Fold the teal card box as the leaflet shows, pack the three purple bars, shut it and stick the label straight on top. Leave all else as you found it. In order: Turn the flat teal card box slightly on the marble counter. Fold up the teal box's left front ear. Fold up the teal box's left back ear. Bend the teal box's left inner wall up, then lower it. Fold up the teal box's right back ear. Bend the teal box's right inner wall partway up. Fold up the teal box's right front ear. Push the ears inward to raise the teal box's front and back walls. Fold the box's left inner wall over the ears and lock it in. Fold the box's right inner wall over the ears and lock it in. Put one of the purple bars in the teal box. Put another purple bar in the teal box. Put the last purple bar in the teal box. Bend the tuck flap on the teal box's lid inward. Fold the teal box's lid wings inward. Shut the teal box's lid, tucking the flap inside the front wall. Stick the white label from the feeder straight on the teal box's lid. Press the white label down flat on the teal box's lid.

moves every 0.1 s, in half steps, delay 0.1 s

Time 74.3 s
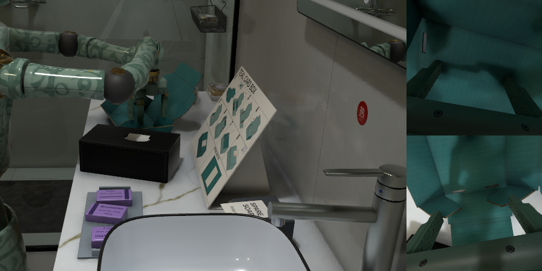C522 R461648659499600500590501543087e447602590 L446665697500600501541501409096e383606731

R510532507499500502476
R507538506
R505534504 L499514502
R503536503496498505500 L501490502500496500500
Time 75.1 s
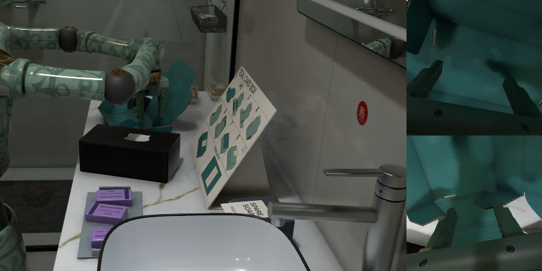C522 R463649661503600501591497542054e446603591 L445653698501600501542501409079e382597734

L464454575506500487469
L455472591506500485500
L454480595507498483471
R502536499 L453480597509498484500
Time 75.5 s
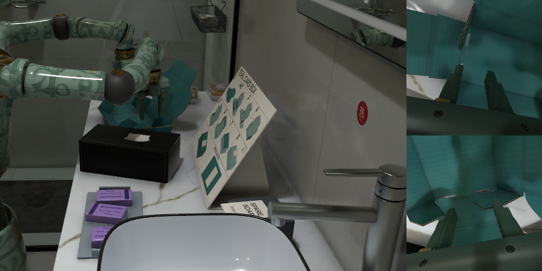C522 R463649661503600501590497542054e446603591 L436643713512599505542500409021e367593751

L457482590508500486500
L476490555505500491500
L494500521
hold
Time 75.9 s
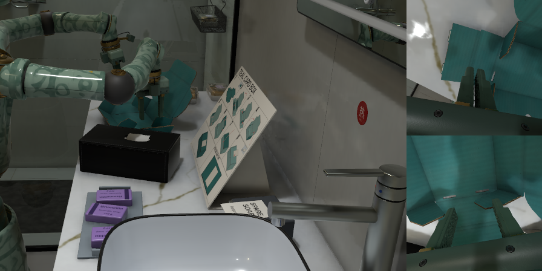C522 R463649661503600501590497542054e446603591 L428639728522597510543499410004e355593759

hold
hold
hold
L508504502
L510506503
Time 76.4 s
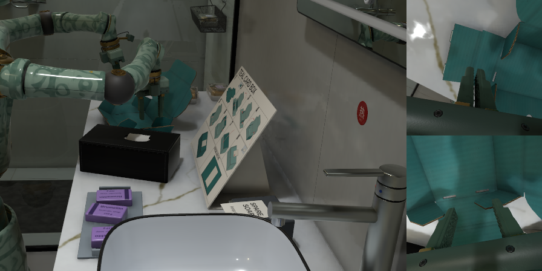C522 R463649661503600501590497543054e446603591 L428639728521597510543500410004e356593759

L510508503
hold
L506504502
hold
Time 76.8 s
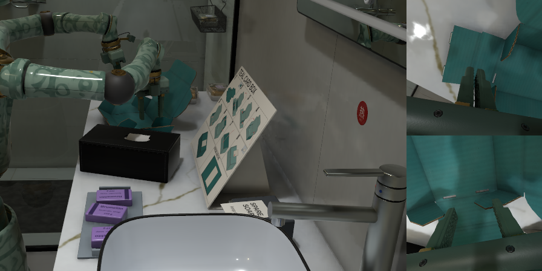C522 R463649661503600501590497543054e446603591 L429640728521597510543500410004e356594759

hold
L526508468495504511534
L546514434491506523540
L556514420490506526540
L555514418489506524540
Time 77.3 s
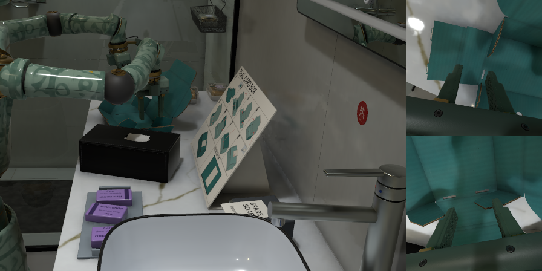C522 R463649661503600501590497543054e446603591 L436641716508600504540501408046e369592749

L550520414493504517540e573508419
L546530413499502510522e563516420
L533552435
L521576464
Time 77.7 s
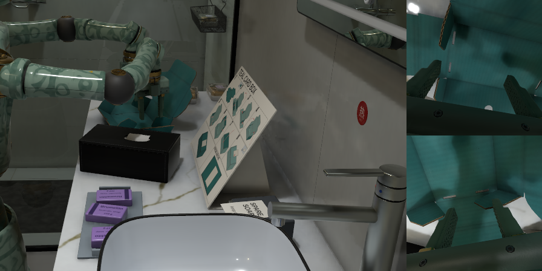C522 R463649661503600502590497543054e446603591 L445647699499600502538502408097e382595733

L512590487
R501534496496502507500 L507588498
R496520493496504507500 L506564502
R493500490496508507521 L504538501
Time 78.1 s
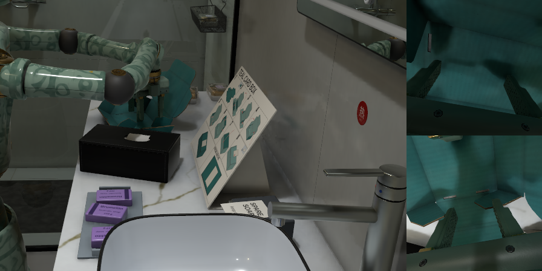C522 R463649661503600501591497542055e447603591 L446664697500600502538502408097e383605731

R498470493499508504500 L502524501
R510444503502504499540 L499528502
R537458515501502498535 L499530502
R557490525
